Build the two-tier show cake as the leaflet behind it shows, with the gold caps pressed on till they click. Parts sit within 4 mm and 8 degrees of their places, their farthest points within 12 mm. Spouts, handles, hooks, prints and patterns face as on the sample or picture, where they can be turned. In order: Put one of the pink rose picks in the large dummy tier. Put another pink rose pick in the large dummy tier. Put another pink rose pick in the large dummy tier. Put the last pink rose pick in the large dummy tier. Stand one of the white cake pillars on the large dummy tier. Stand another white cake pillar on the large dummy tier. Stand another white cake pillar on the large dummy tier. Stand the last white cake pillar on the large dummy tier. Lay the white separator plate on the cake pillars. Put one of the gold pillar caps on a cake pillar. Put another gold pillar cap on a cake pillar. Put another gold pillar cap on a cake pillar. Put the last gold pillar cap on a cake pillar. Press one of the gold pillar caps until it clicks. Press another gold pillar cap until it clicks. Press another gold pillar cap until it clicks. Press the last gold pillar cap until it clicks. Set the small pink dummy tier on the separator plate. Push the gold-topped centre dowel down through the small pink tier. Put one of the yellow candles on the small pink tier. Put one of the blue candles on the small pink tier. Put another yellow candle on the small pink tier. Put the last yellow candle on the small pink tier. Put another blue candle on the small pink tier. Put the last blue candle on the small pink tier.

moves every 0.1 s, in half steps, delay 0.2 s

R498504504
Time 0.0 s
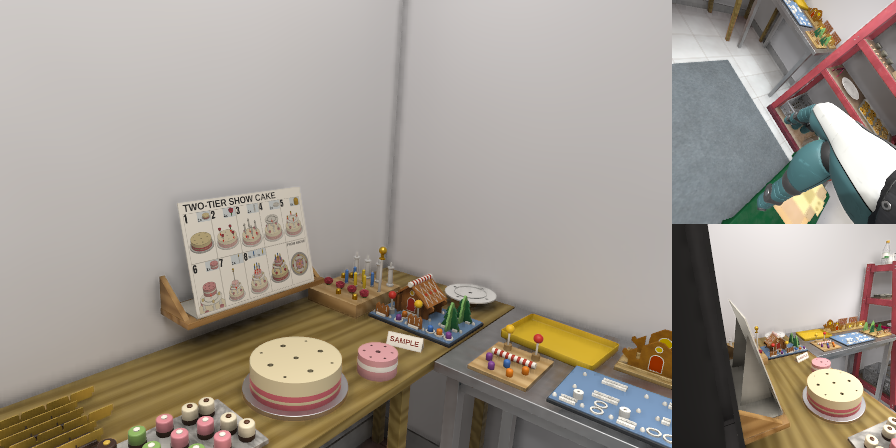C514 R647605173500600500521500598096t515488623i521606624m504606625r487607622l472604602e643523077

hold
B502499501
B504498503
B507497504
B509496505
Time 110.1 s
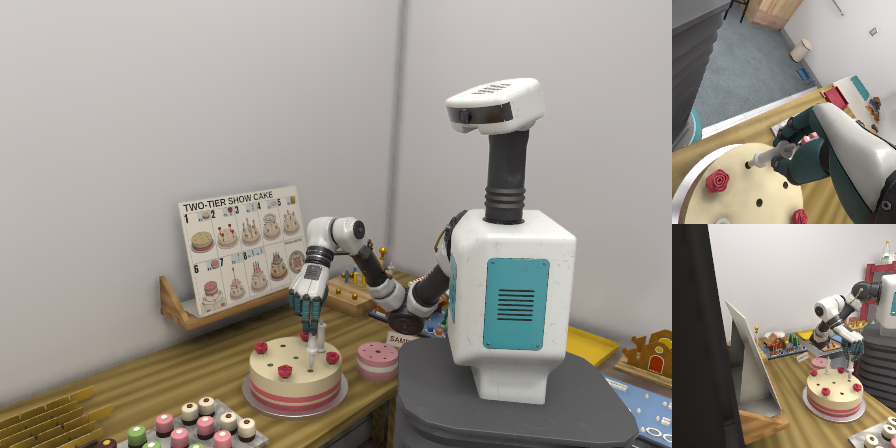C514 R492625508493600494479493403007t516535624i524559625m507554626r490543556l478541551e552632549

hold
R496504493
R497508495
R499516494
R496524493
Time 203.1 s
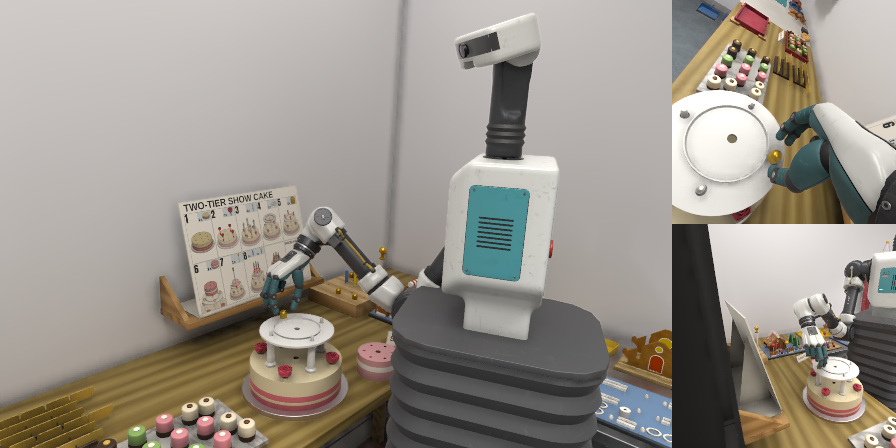C514 R474624536499599488415493448036t515521625i524573626m506573625r490540566l478539560e552618518

R523468572501536483500
R526474576501538483500
R524476574504538483500
R526478576505540485500
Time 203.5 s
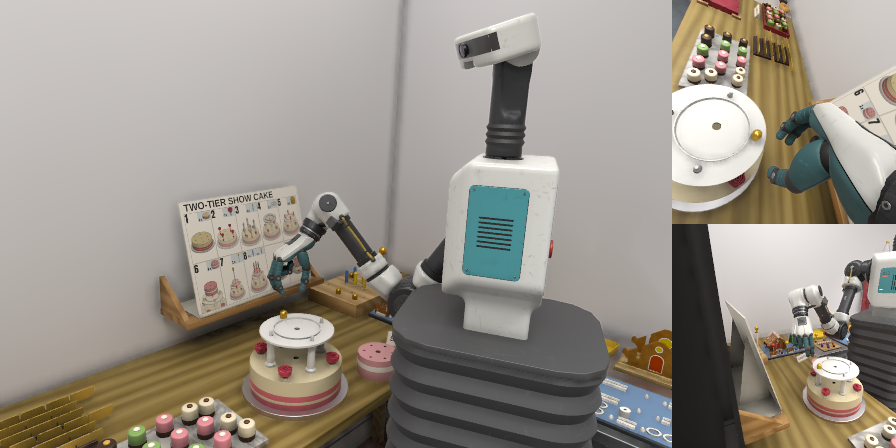C514 R477617549507599488406503467037t515521625i524573626m506573625r490540566l478539560e551615528

R526478576504540488500
R526480576504540488500
R527482578504540488500
R527482578505540490500
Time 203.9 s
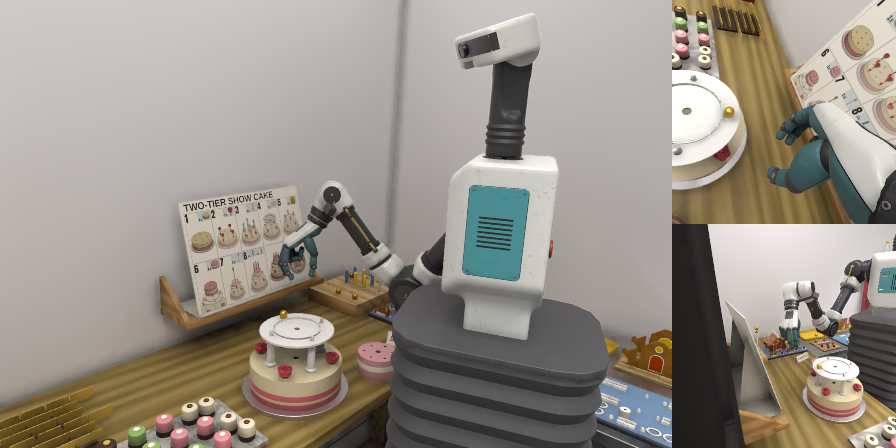C514 R482613564513598487401512493037t515521625i524573626m506573625r490540566l478539560e553613540

R528482577505540492500
R527482575505540492500
R526482576505542492500
R526482576506542494500
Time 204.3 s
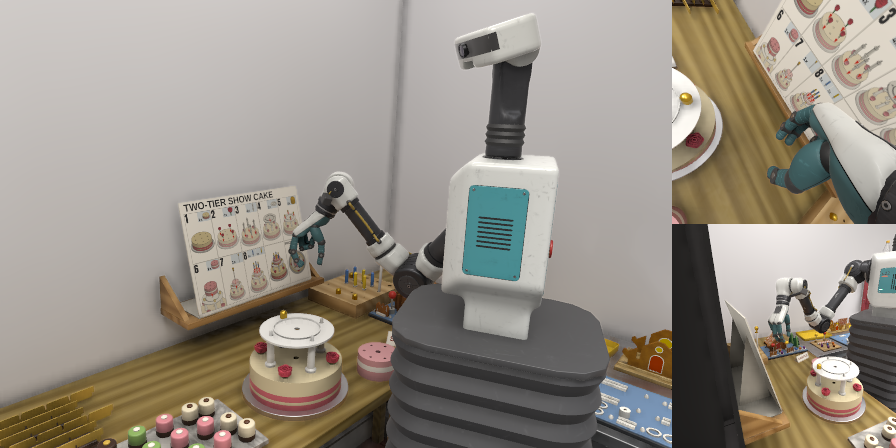C514 R487609579516598486404518519037t515521625i524573626m506573625r490540566l478539560e557609552

R528482577507542496500
R529482578506540499500
R528482577506540499500
R528482577506542499500
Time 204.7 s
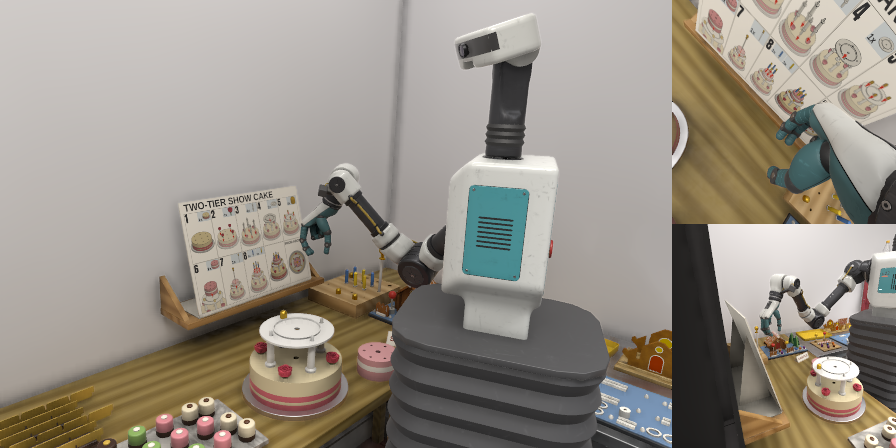C514 R492606595515598485413521545037t515521625i524573626m506573625r490540566l478539560e561604561

R528482577508542498500
R530484575507540500500
R531484577508540502500
R530484575508542502500
